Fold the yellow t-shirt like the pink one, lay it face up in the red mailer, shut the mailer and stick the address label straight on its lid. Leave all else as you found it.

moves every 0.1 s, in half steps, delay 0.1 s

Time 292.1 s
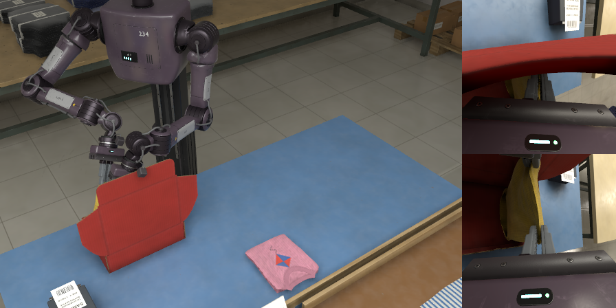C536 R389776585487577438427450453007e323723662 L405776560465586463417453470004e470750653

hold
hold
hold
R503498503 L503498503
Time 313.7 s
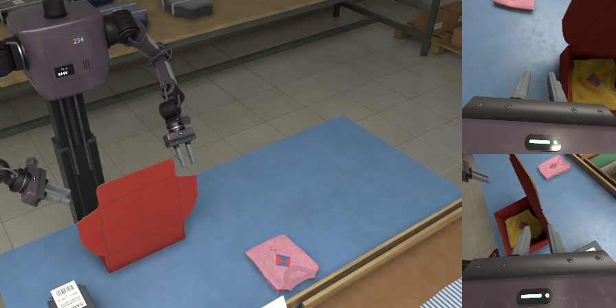C536 R378745535574563523521511403029e268677567 L460784621530576443416491446029e426729740

R544474502491470496500
R543476504492470497500
R543476504492472497500
R541480503492474497500
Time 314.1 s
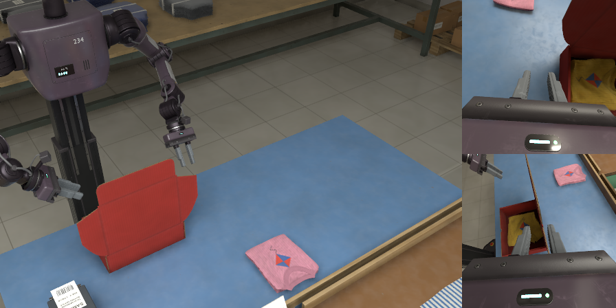C536 R388740535569563536543504410029e281674560 L460784621529576443416491446029e426729740

R524488504494484498500
R507494504
R496498502500500500500
hold
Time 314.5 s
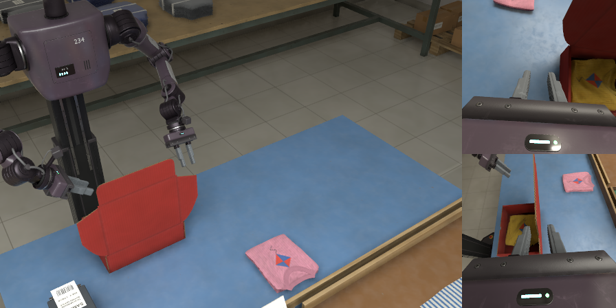C536 R394737535564564542554500416029e290671558 L460784621529576443416491446029e426729740

hold
hold
hold
R501500503
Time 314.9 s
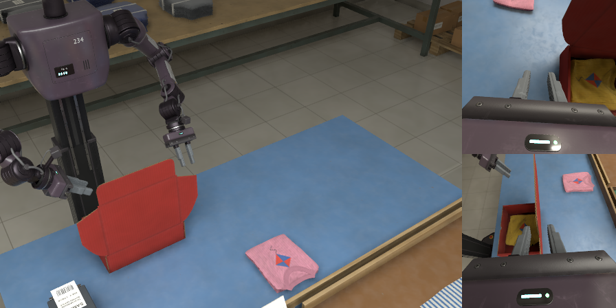C536 R393737535564564542554500416029e290671558 L460784621530576443416491446029e426729740

R499500502
hold
hold
hold
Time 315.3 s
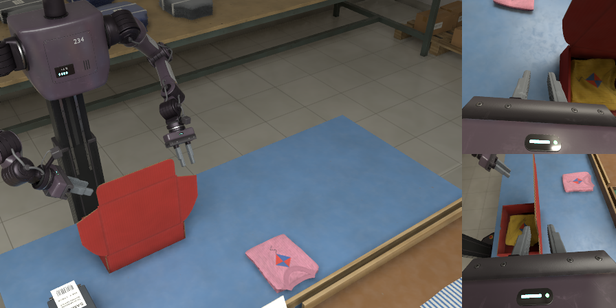C536 R393737535564564542554500416029e290671557 L460784621529576443416491446029e426729740

R511512512
R522524521500500500497
R527528525
R528526523
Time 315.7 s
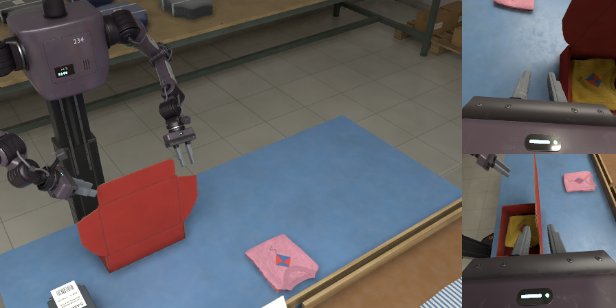C536 R397741538564564542554500416029e292673557 L460784621529576443416491446029e426729740

R527526525
R524524523
R513514516
Re508494498
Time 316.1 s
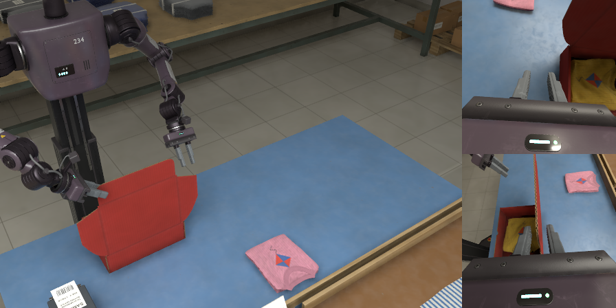C536 R402747542564564542554500416026e295676556 L460784621529576443416491446029e426729740

R499498502500500500497
hold
hold
hold
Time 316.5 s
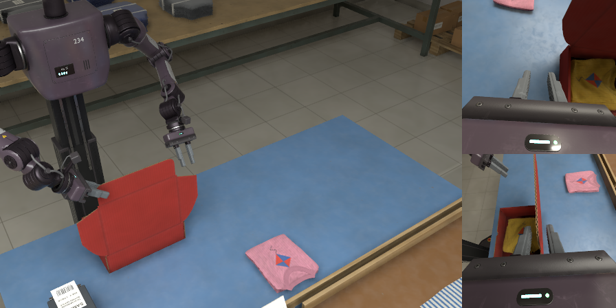C536 R403747542564564542554500416023e296675556 L460784622529576443416491446029e426729740

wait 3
R498498503
R496496502
R496496502
hold
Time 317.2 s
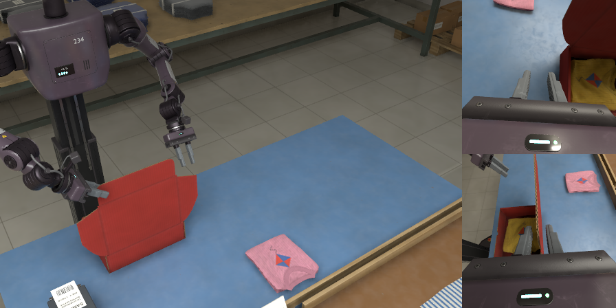C536 R402747542564564542554500416023e296675556 L460784621529576443416491446029e426729740

hold
R499498502498500499496
hold
R499498502500500500500
R498498503500500500497
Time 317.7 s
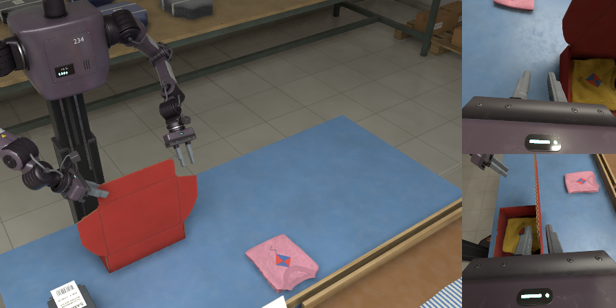C536 R402747542564564542554500416019e295675556 L460784621529576443416491446029e426729740

hold
hold
R497500501500500500496
hold
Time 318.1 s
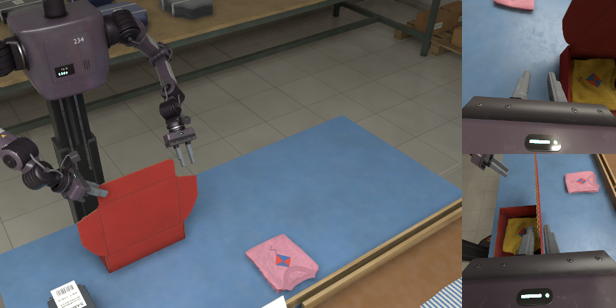C536 R402747542564564542554500416016e295675556 L460784621529576443416491446029e426729740

R499498502500500500497
hold
R499498502500500500497
hold
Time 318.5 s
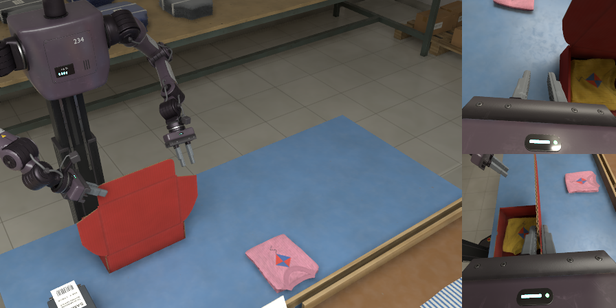C536 R402747542564564542554500416008e295675556 L460784621529576443416491446029e426729740

hold
hold
R498498503500500500497
hold
hold
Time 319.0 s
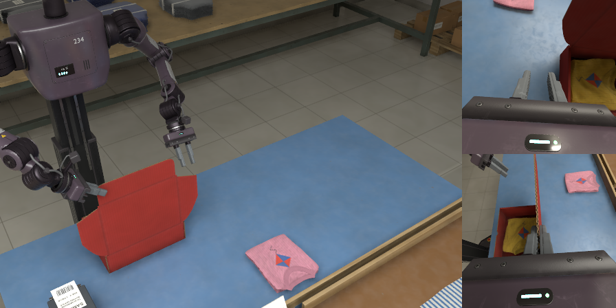C536 R402747542564564542554500416003e295675556 L460784621529576443416491446029e426729740

R497498505492498495505
R493500510483498489500
R492500512480500487500
R492500512480500487500
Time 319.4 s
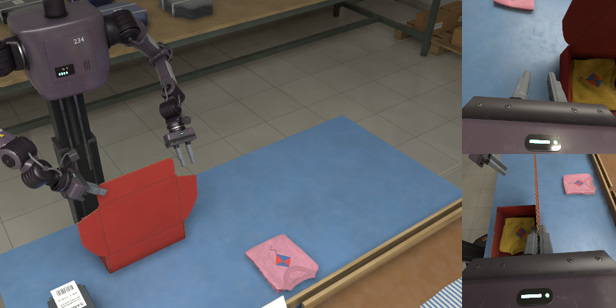C536 R402747543567564538555493416002e292676557 L460784621529576443416491446029e426729740

R493500510480500487500
R495500508480500487500
R496502507480500487500
R496502507480500487500
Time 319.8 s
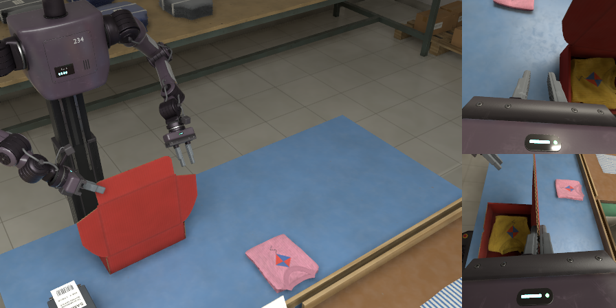C536 R400747545573563529553476419003e285677559 L460784622529576443416491446029e426729740

R495502508480500487500
R495504508481500485505
R495504508479500484500
R495504508478502486500
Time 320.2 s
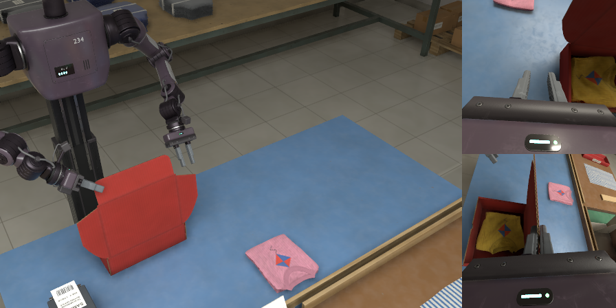C536 R399748547578559521550460423003e279678561 L460784622529576443416491446029e426729740

R496506507480502487500
R496506507480500487500
R495506508480500487500
R495506508480500487500
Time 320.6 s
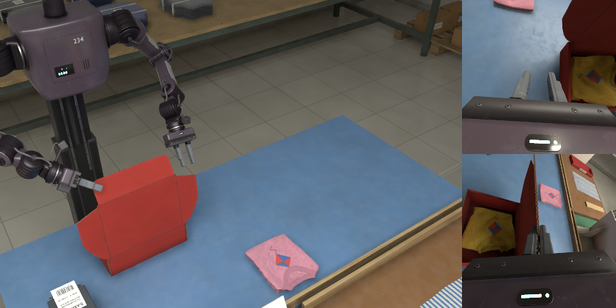C536 R398749548584554512545445430003e274680564 L460784622529576443416491446029e426729740

R496508507478500486500
R496508507479500484500
R496508507481500485500
R496508507480500487500
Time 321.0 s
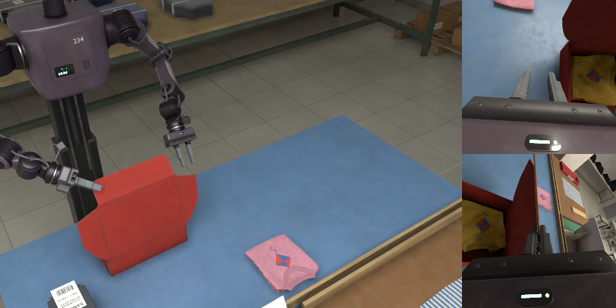C536 R398750550589546504539431440003e270683566 L460784622529576443416491446029e426729740

R496510507480500487500
R496510507480500487500e503508499
R496510507480500487500
R497510505482500488500
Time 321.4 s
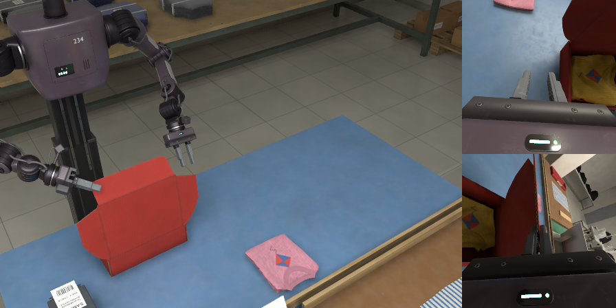C536 R397751551593537498532419451003e269685567 L460784622529576443416491446029e426729740

R497510505482500488500
R497512505480498487500
R497512505480498487500
R497512505483500489500
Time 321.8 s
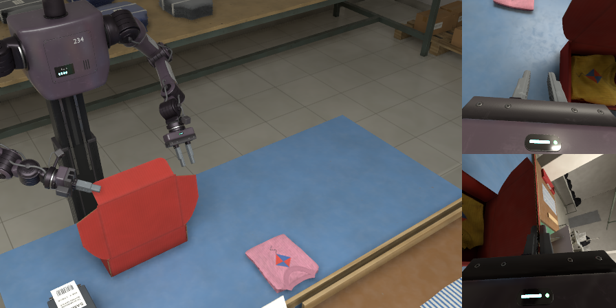C536 R396753552596528493523410463003e270688567 L460784622529576442416491446029e426729740

R499508504490500493500
hold
hold
L464518489503500499500
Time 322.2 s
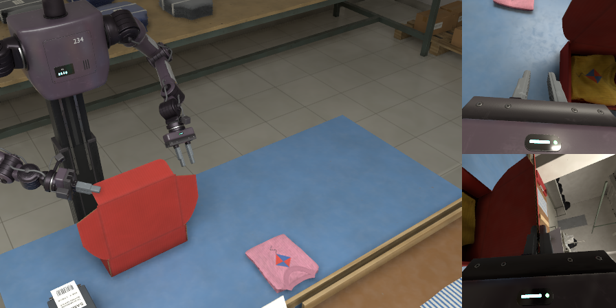C536 R396754552597522491518406471003e270691567 L460784621529576443416491446029e426729740

L428536475506500499503
L419542471508500498500
L428540472508500498500
L437540476508500498500
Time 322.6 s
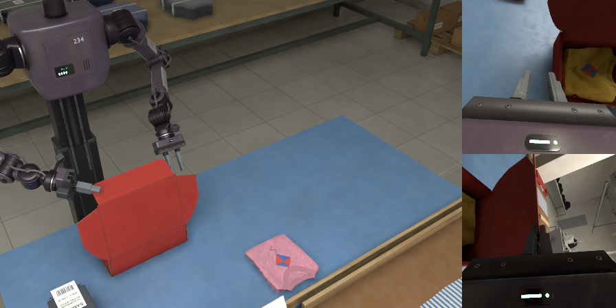C536 R396754552597522491518406471003e271691567 L448790617530578446416494445029e424733736

L447542479508500498505
L460542484507500497500
L473540490506500499500
L484538492
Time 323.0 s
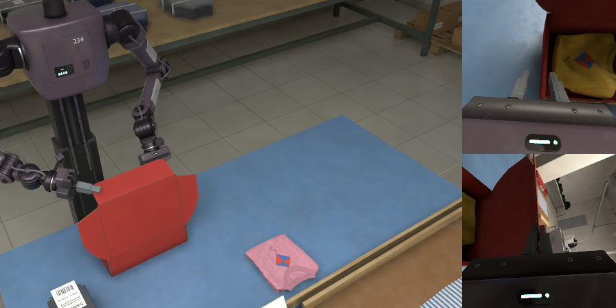C536 R396754552597522491518406471003e271691567 L436800612531581451416499445034e424739727

L494538494
L497540493500500500500
L501540491
L504538486
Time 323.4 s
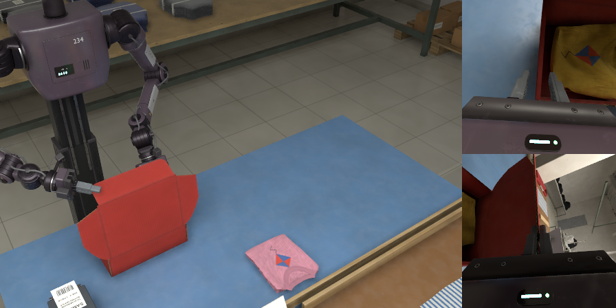C536 R396754552597522491518406471003e271691567 L434809610531582452416500445034e423742723

L505538484
L508538484
L510536485
L505522492
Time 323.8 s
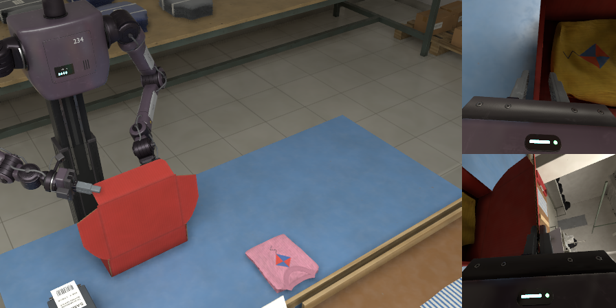C536 R396754552597522491518406471003e271691567 L435818606531582452416500445034e421745718

hold
L501498503
L501498503
hold
hold
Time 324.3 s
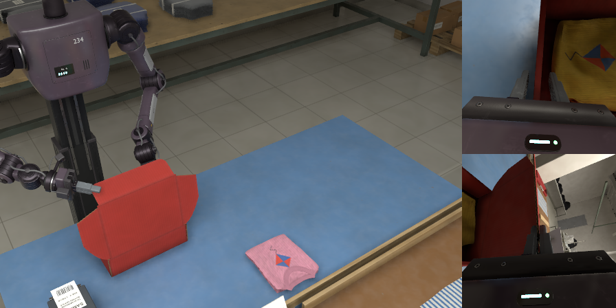C536 R396754552597522491518406471003e271691567 L436821605531582452416500445034e420745716

L502500501
L503500502
Le509498497
hold
hold
